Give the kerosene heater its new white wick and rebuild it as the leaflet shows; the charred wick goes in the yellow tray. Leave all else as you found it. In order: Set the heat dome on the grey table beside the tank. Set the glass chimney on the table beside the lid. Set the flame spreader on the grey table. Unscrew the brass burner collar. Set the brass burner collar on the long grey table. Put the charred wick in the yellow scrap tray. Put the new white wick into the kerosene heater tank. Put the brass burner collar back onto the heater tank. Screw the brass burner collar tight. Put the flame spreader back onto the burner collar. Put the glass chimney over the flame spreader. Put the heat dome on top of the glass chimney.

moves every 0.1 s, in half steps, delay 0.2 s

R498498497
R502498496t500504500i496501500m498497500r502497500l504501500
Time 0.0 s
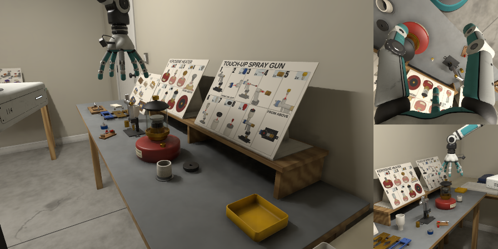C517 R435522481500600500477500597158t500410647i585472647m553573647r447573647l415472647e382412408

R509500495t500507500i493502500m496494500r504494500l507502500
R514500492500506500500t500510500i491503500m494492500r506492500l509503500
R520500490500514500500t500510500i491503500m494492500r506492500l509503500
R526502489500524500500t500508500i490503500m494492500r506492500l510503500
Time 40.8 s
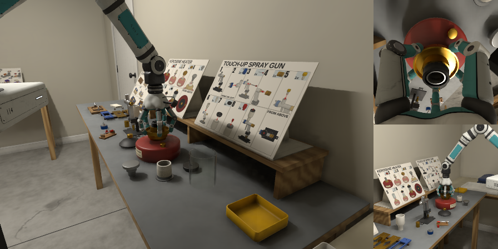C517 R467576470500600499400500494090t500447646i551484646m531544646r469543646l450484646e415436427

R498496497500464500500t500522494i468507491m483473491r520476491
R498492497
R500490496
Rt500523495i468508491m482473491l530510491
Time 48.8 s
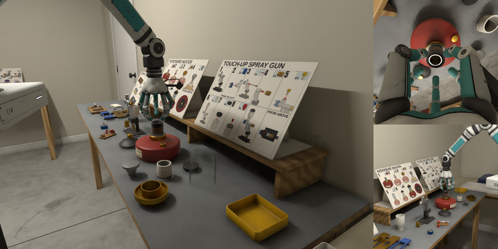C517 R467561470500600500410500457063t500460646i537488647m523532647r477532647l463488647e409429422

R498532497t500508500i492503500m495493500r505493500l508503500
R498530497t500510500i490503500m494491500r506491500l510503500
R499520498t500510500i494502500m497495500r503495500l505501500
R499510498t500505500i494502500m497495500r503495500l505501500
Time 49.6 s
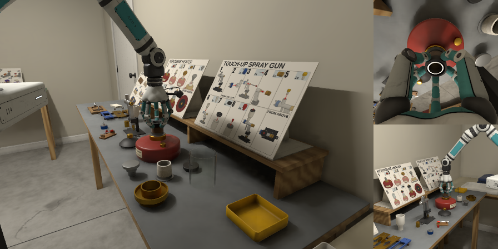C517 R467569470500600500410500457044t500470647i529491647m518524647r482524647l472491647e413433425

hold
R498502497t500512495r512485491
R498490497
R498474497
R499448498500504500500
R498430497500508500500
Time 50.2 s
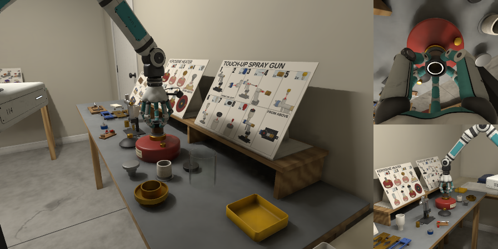C517 R467568470500600500410500457043t500470646i528491646m517524646r482523646l473491646e412431424

R500432496500510500500
R504444491500514500500
R514458477500516500500
R524468462500514500500
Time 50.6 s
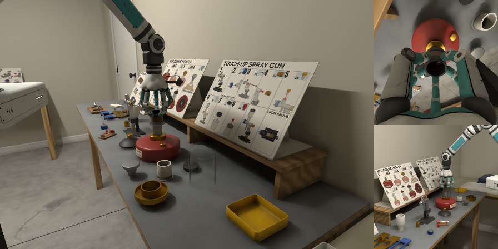C517 R467556470500600500408500461043t500470646i528491646m517524646r482523646l473491646e407427420

R538480444500514500500
R551488427500516500500
R558496418500516500500i482505492r513486491l516506492
R558502415500516500500
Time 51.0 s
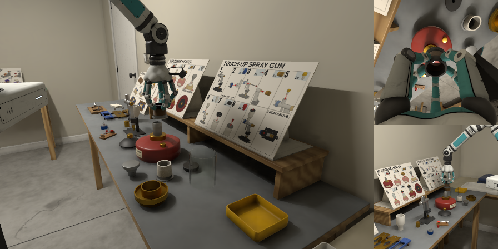C517 R473549462500600500404500472043t500470646i528491646m517524646r482523646l473491646e407424415

R560508414500514500500
R560510414499514498500
R559514412499516498500
R560514414499516498500
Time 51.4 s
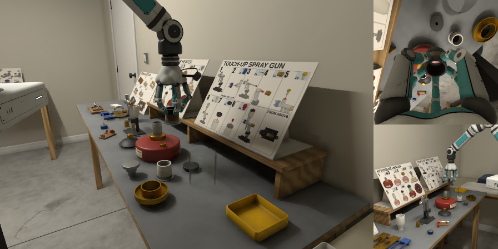C517 R486549444499600500401499484043t500470646i528491646m518524646r483524646l473491646e413425408

R558516415500514500500
R558516415500514500500
R558518415499516498500
R558520415499516498500
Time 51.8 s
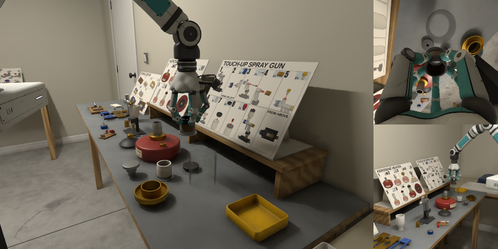C517 R500553425499600500400499496043t500470646i528491647m518523646r483524646l473491646e421430402

R558520415499516498500
R558522415499516498500
R558524415499514498500
R558526415500514500500
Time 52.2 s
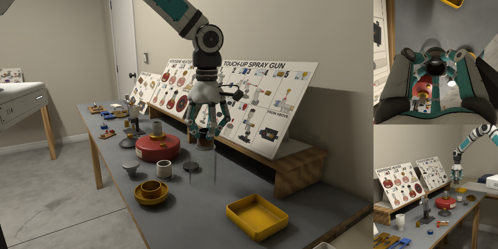C517 R515558404500600500400500510043t500470646i528491647m518523646r483524646l473491646e432439393

R558528418500516500500
R556532419499516498500
R552536424499516498500
R550540428499514498500
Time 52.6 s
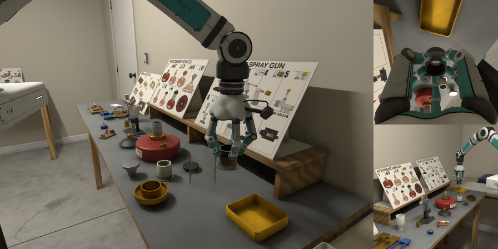C517 R528565385499600500402499521043t500470646i528491647m518523646r483524646l473491646e442452384

R540542443499512498500
R529542459499510498500
R514536477499506498500
R504528491
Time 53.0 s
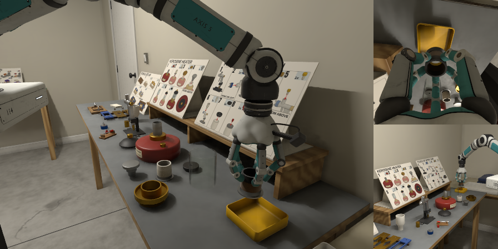C517 R538573372499600500405499531043t500470646i528491647m518523646r483524646l473491646e447464379

R501516497
hold
R497500499
hold
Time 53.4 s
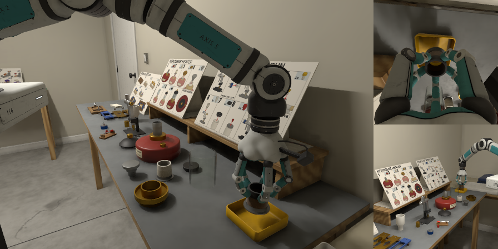C517 R540580369499600500406500533043t500470646i528491647m518523646r483524646l473491646e450470378

Ri481505491m488486492r514486491l516506493
hold
hold
hold
R498498501
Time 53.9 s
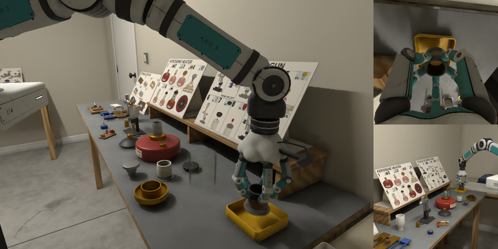C517 R540581369500600500406500533043t500470646i528491646m518524646r483524646l473491646e450470378

R498498504
hold
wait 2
R499510503
R501522506
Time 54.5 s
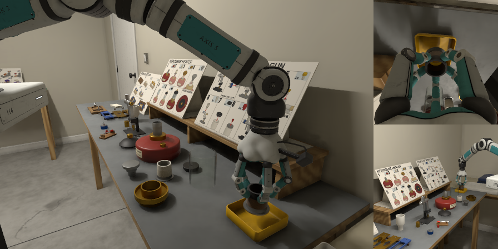C517 R540581369500600500406500533043t500470646i528491646m518524646r483524646l473491646e450470378

R500532507
R498536504
R497530499
R497520499
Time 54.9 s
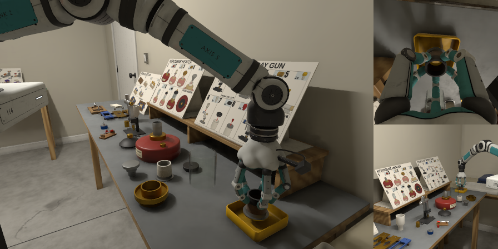C517 R540586370499600500406500533043t500470646i528491646m518524646r483524646l473491646e451474378

R497508499
hold
hold
R497498499t500506497i490503496m493493496r507493496l508503496
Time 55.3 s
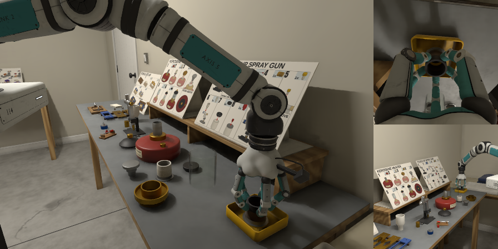C517 R540590370500600500406500533043t500470646i528491646m518524646r483524646l473491646e452477378

Rt500501500i499500500m500499500r500499500l501500500
R497496499t500499500i501500500m500501500r500501500l499500500
hold
Rt500499500m500500499r500501500l499500500
R500498500i501500500m500501500
Rt500495500i505498500m503504500r497504500l495498500
Rt500493500i507497499m504506500r495506499l494498500
Rt500495500i505498500r496505500l494498500
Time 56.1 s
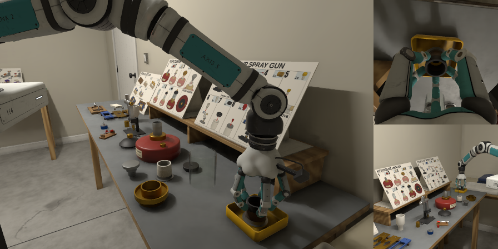C517 R540590370500600500406500533048t500468646i530490647m519526647r482526647l470491647e452477378

Rm501503500
R497496499t500499500m501501500r499501500l498499500
R497482499t500498500i501500500m501501500r499501500l498499500
R497466499
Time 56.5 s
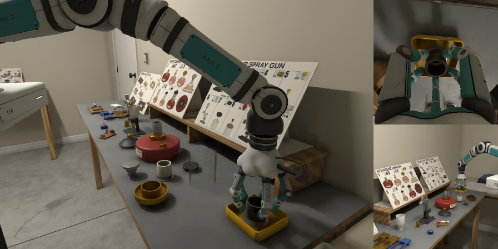C517 R540590370500600500406500533060t500462646i536488647m523531647r478531647l464489647e452477378

R493458504502498499500
R486458508500494500500
R471458522500492500500
R455460537500490500500
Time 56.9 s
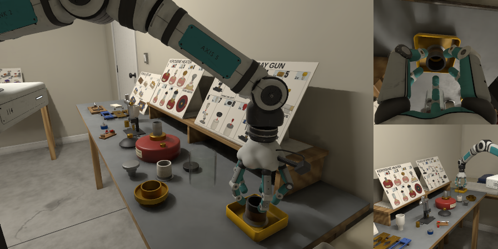C517 R540584370500600500405500532063t500460646i537488647m523532647r477532647l463488647e450472378

R440462551500488500500
R426466559500488500500
R422470564501488502500
R422474564501488502500
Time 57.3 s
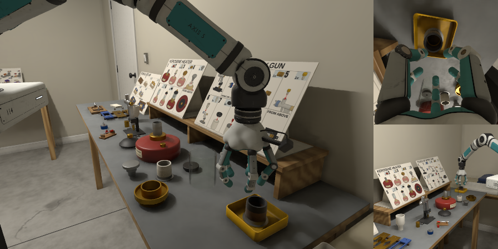C517 R531576378500600500403500525063t500460646i537488647m523532647r477532647l463488647e445457382

R422476564500488500500
R421478562500488500500
R421482562501488502500
R419484563501488502500
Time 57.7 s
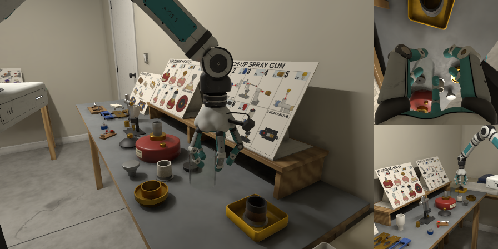C517 R512570395501600500401501515063t500460646i537488647m523532647r477532647l463488647e432439391

R420490565501490502500
R422496564501490502500
R424506560501488502500
R430514554501488502500
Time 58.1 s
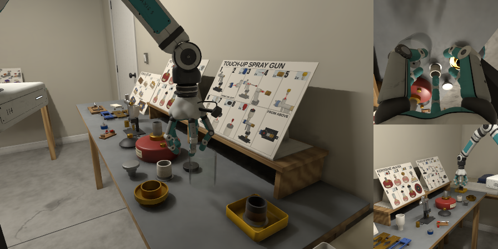C517 R496567408501600500400501507063t500460646i537488647m523532647r477532647l463488647e425432396

R444526543501488502500
R457534533500488500500
R469544521500490500500
R480546512501494502500
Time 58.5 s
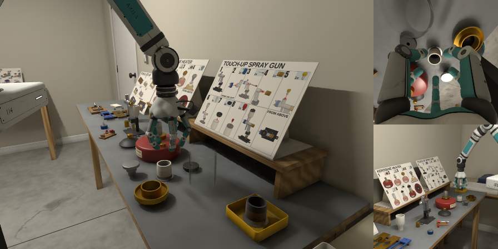C517 R482571420500600500400500498063t500460646i537488647m523532647r477532647l463488647e420429402

R491538505501496502500
R497526502502498499500
R496514498
R498506497
